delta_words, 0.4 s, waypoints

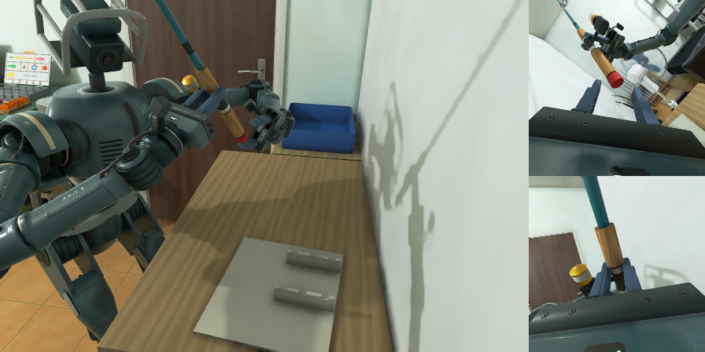R -91 202 778, 53 -46 71, 82 9 -56, 21. L -27 335 911, -41 -18 -89, -43 90 1, 52. Base. Camera 699, 1 44 90, 100 -3 0

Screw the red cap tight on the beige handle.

R right 1 up 10 near 9 tipaway 4 tipright 2 close 21 L right 6 up 7 near 5 tipaway 10 cw 15 tipleft 45 B500500500
